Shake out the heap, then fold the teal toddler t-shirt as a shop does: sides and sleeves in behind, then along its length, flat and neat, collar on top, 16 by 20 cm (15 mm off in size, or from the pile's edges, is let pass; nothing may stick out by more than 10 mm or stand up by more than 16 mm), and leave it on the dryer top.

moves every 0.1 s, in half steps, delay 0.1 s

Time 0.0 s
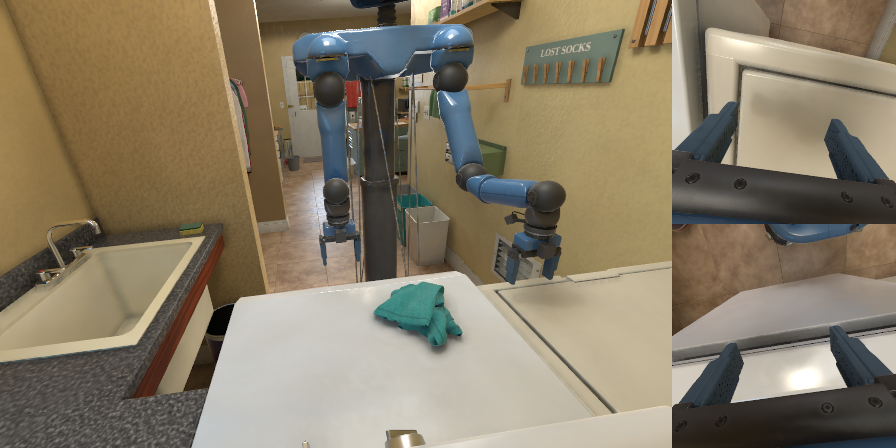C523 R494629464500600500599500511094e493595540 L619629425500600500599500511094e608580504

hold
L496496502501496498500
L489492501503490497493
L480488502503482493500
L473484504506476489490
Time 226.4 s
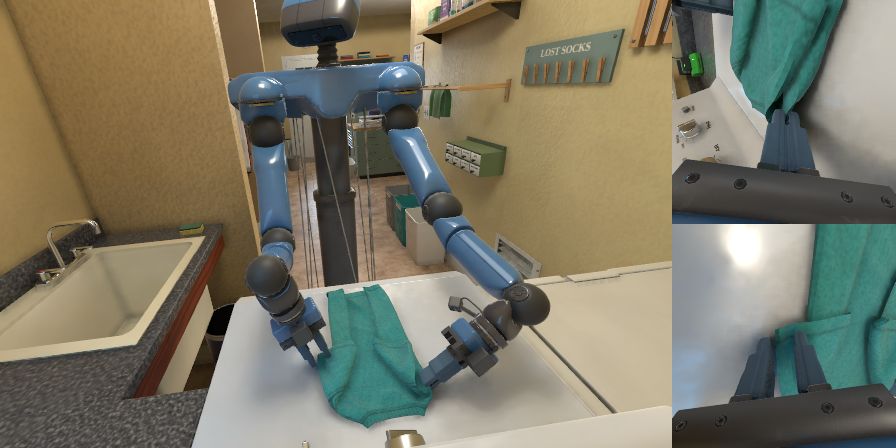C523 R481633373533594503589468532024e450602446 L530632354420557482557582505003e563582441

R494462501486500499496
R506452502486494499500
R529456505488488498490
R562464509491482498500
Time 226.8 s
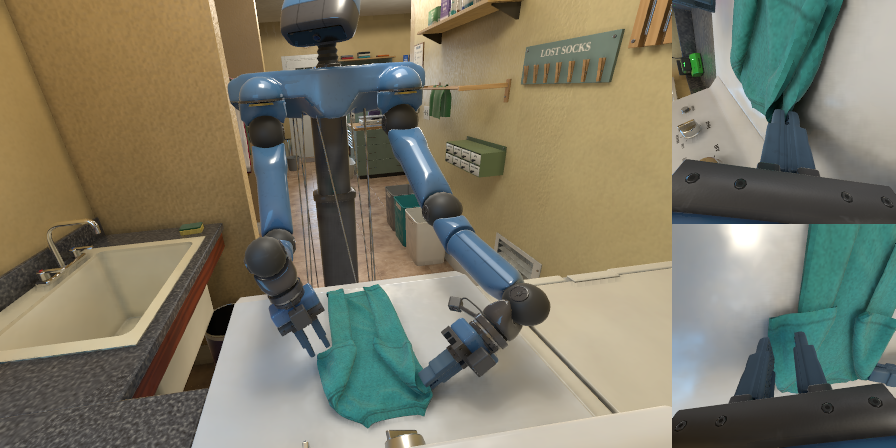C523 R482625373534594495588470538022e450603449 L530632354420557482557582505003e563582441

R588474512494480501495
R595484512497484500500
R591494511498490499500
R588498512498494499500
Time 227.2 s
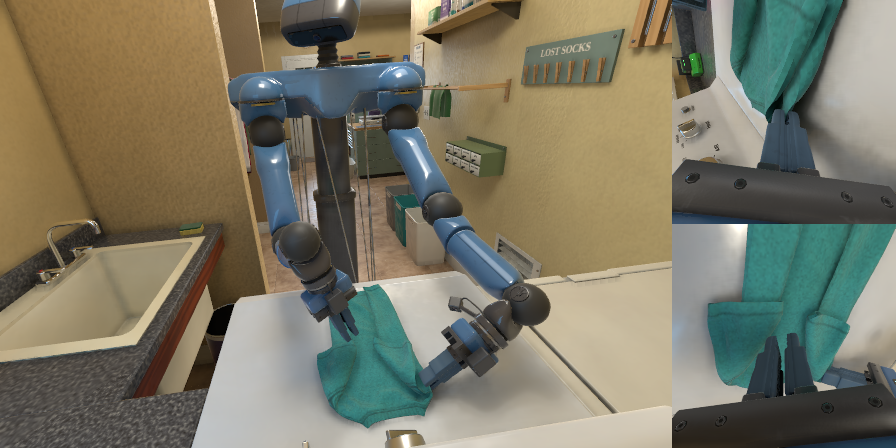C523 R500621375535594496582472550009e458601447 L530632353420557482557582505003e563582441

R585498512
R582500512
R584500511498500499503
R584508511498500499503
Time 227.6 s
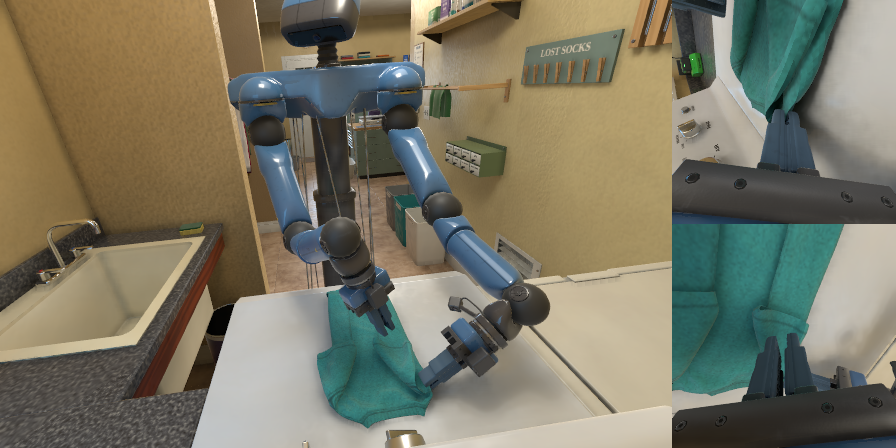C523 R519621378535594496581472552009e467598447 L530632354420557482557582505003e563582441

R578518511500500500503
R561518508500500500494
R540516504
R519508502
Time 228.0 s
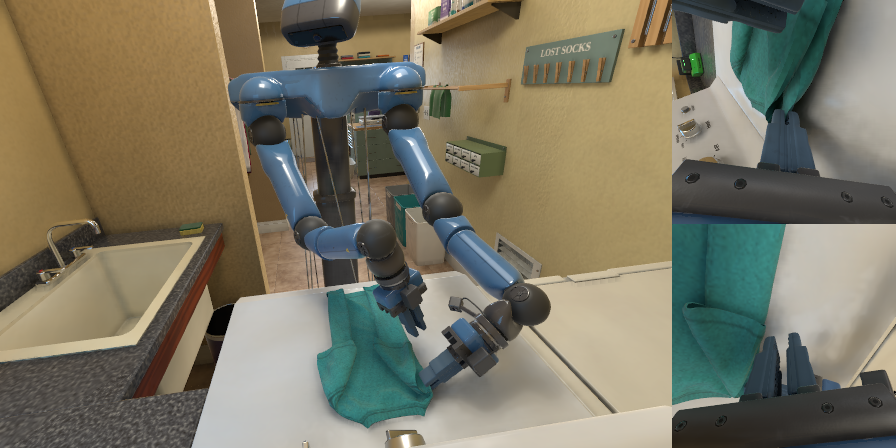C523 R535624379535594496581472552012e475595447 L530632354420557482557582505003e563582441

hold
hold
hold
hold
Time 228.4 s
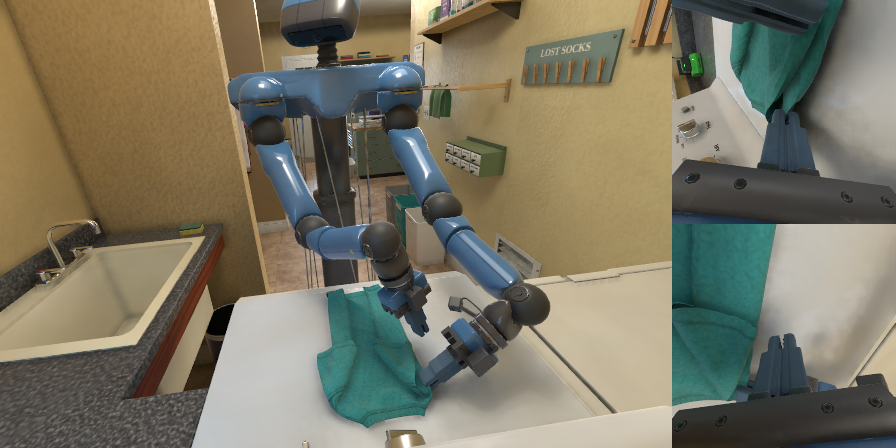C523 R536625379535593495581472552003e476594448 L530632354420557482557582505003e563582441

hold
R500512500
R498526499
R495530496
R491526492
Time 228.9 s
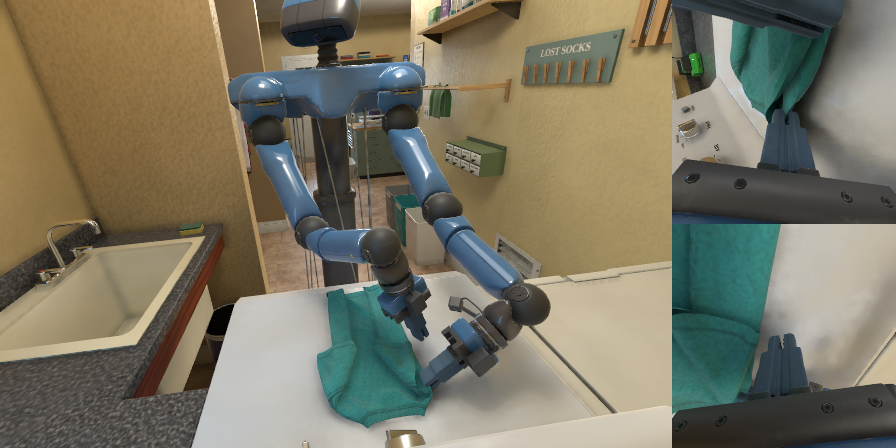C523 R535630379535593495581472552003e475595448 L530632354420557482557582505003e563582441

R477518487
R462508480
R458502479
R459500480
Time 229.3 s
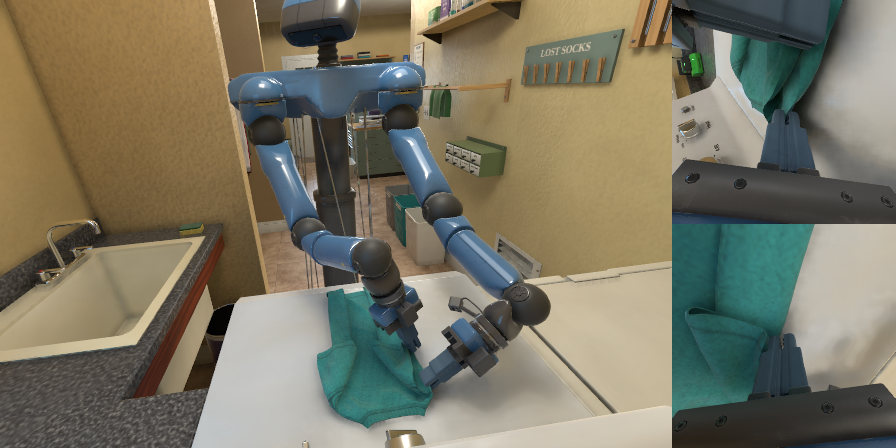C523 R530632376535593495581472552003e473596447 L530632354420557482557582505003e563582441

R461498479
R461496479
R462496480
R462498480
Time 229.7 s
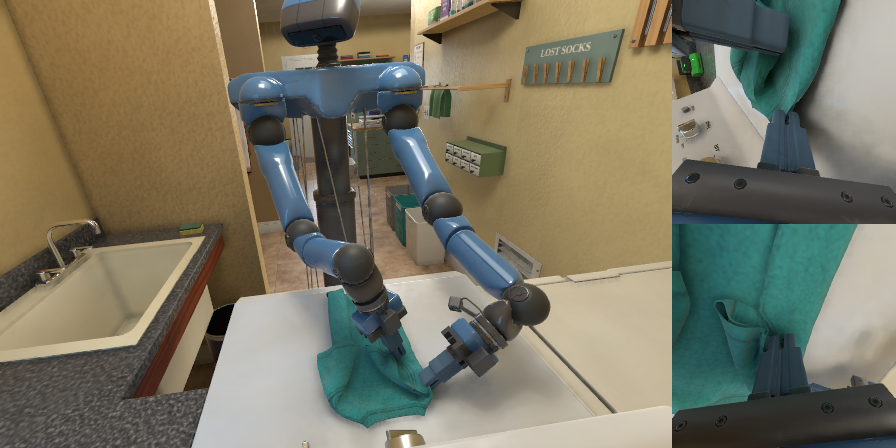C523 R521632371535593495581472552003e469596445 L530632354420557482557582505003e563582441

R462500480
R459502480
R461502482
R461502479
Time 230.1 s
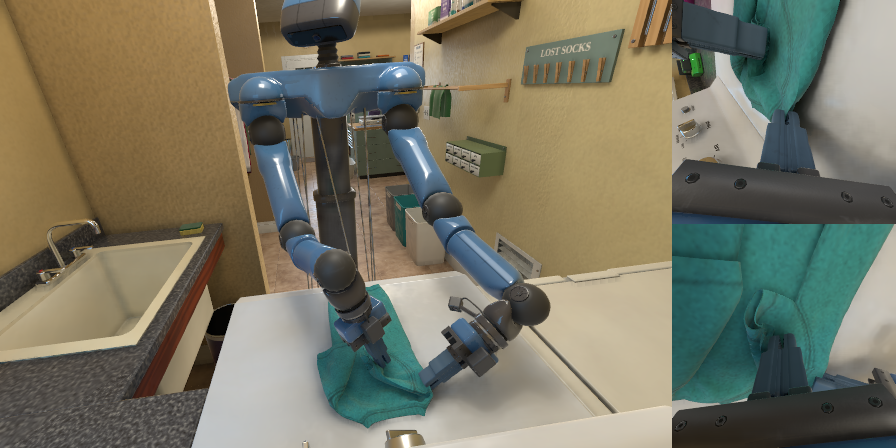C523 R512632367535593495581472552003e465595443 L530632354420557482557582505003e563582441

R460502476
R459500477
R463498483
R469494488
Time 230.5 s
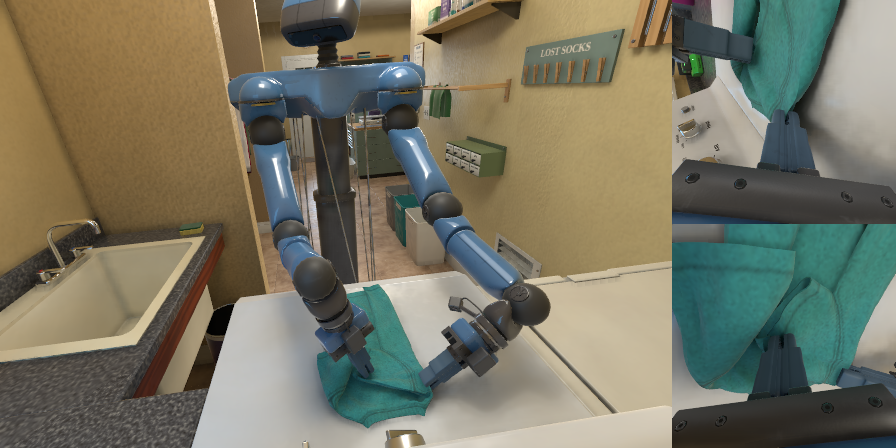C523 R503632362535593495581472552003e461594440 L530632354420557482557582505003e563582441

R475478493
R481464498
R488464498
R496472499
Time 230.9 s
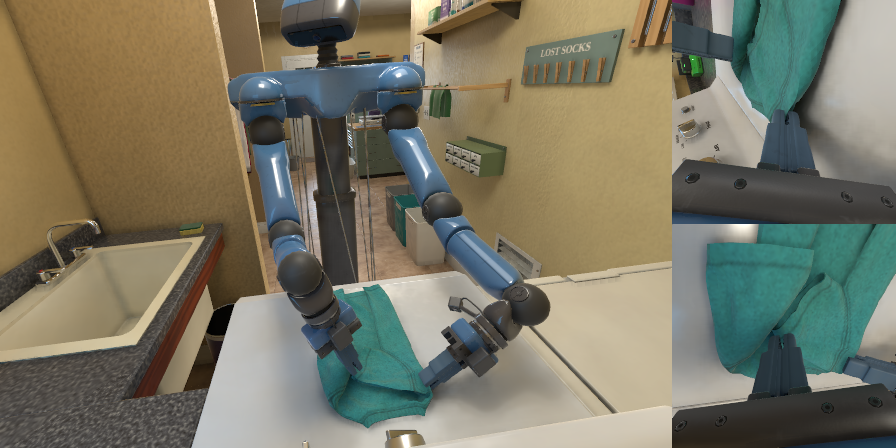C523 R498627361535593495581472552003e459593439 L530632354420557482557582505003e563582441

R497482500
R499494502
hold
hold
R487496507499504504507
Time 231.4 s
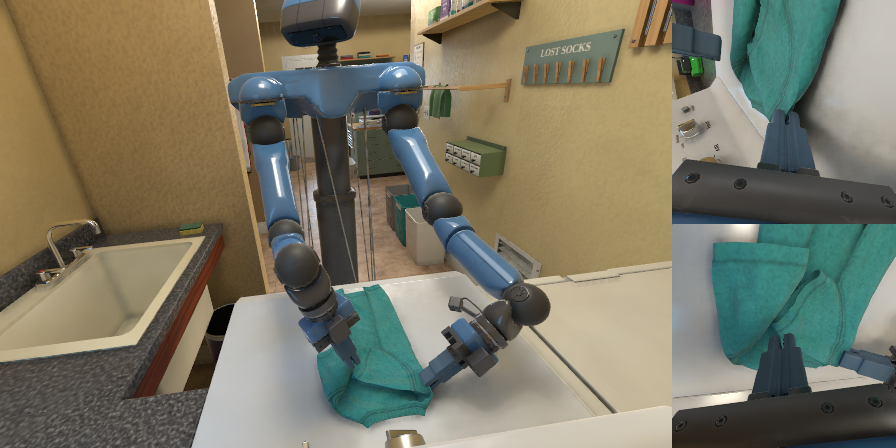C523 R498624360535593495581472552003e459592438 L530632354420557482557582505003e563582441

R469494516495508509516
R454494525494514513500
R448498533495516516524
R447504537495516516500
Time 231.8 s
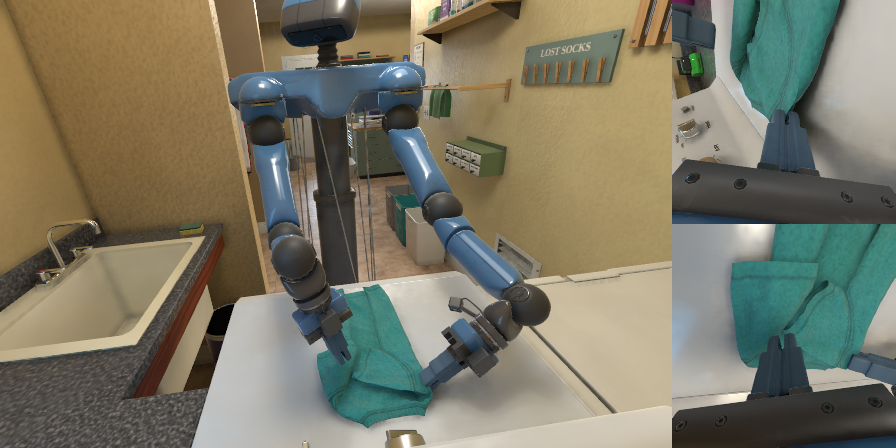C523 R492624364529595491585478547011e457596442 L530632353420557482557582505003e563582441

R450510540496514515504
R464514532497512513500
R477512522498508509500
R490506512499504504500
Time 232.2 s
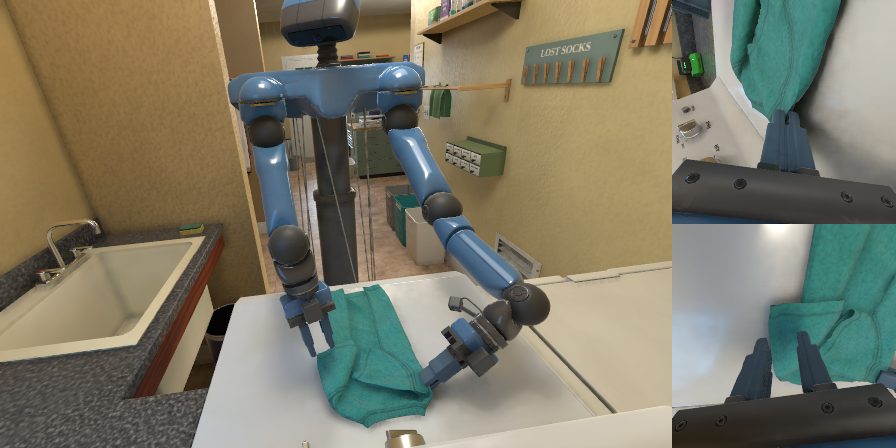C523 R482625372517597485592490538030e455604450 L530632354420557482557582505003e563582441

R496502505
hold
hold
R497508500504510501500
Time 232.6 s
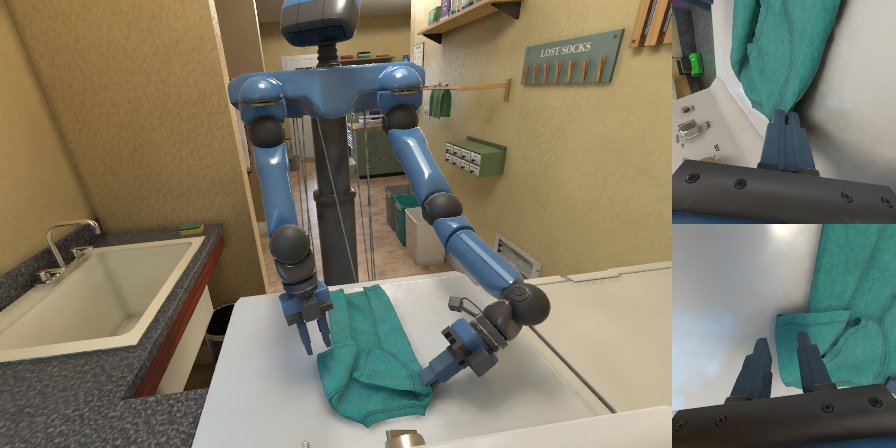C523 R480626373515598484593492536030e455605452 L530632354420557482557582505003e563582441

R496516499507520503500
R494520498509522505500
R493520499509522505500
R496524499506514502500
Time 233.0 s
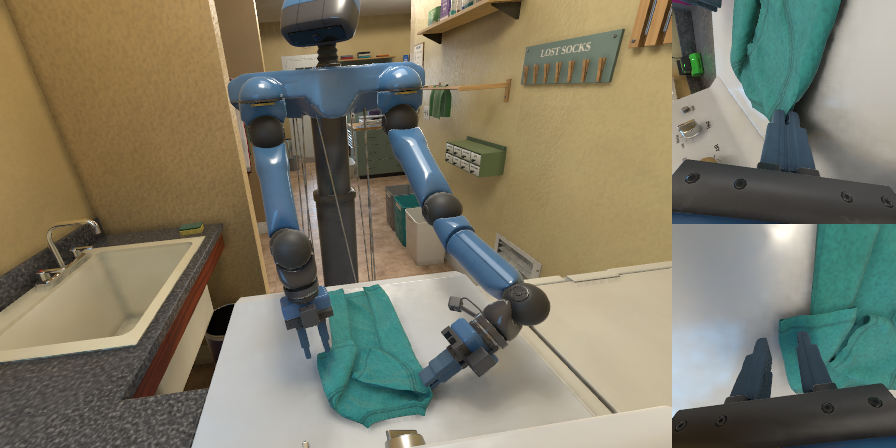C523 R480629373511599488596492525030e455604451 L530632354420557482557582505003e563582441

R500528500
R499522502
R499514502
hold
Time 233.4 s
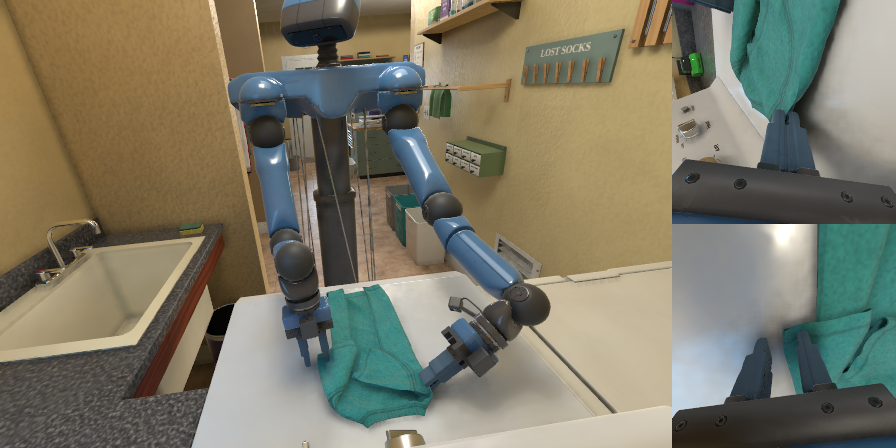C523 R479635373510599490598492519030e455605452 L530632354420557482557582505003e563582441

hold
R502500501500500500494
hold
hold
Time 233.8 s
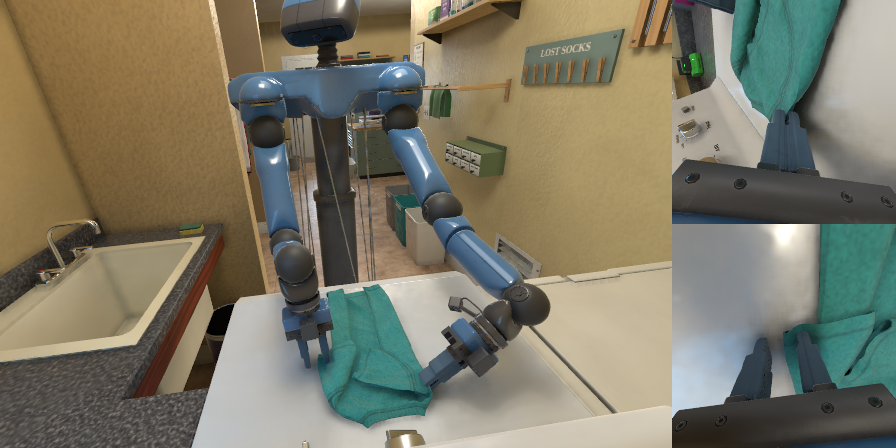C523 R479636373510599490598492519030e455605452 L530632354420557482557582505003e563582441

hold
R500500500500500500494
R502500501
R506498502500500500494
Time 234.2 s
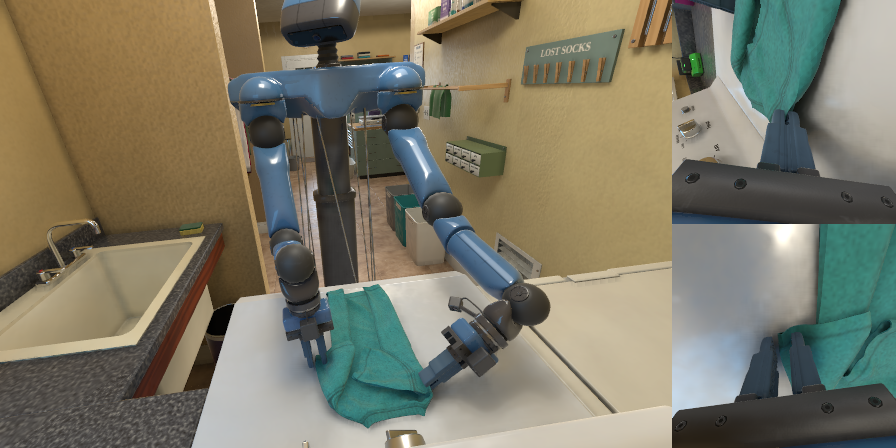C523 R479636373510599490598492519018e455605452 L530632354420557482557582505003e563582441

R507498503501500498500
R507498501501500496496
R507500501
R506500502501500496495
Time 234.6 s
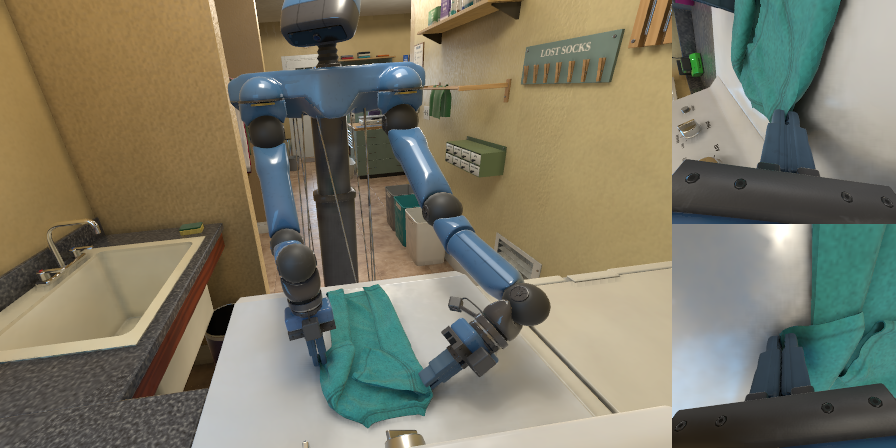C523 R481636373511599490598491519006e455605452 L530632354420557482557582505003e563582441

R506498502501498493500
R506498502502498491500
R504500501502500491500
R502500501502500491500
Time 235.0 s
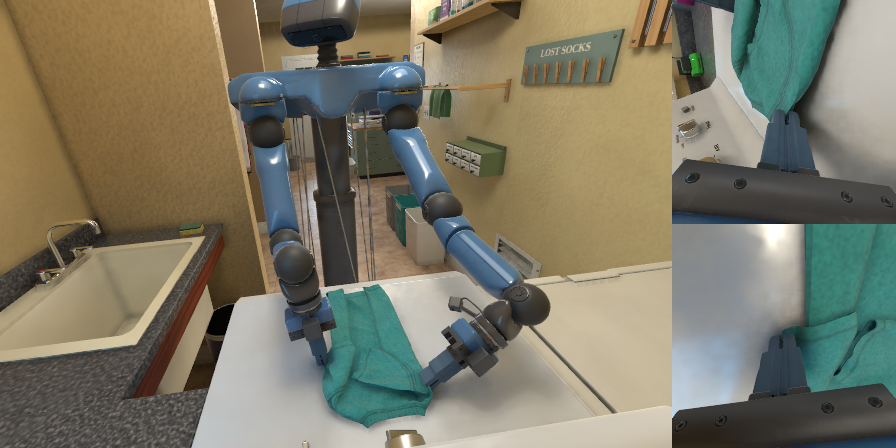C523 R482636373516598491597486519002e455605452 L530632354420557482557582505003e563582441

hold
hold
hold
R503484500496500499500
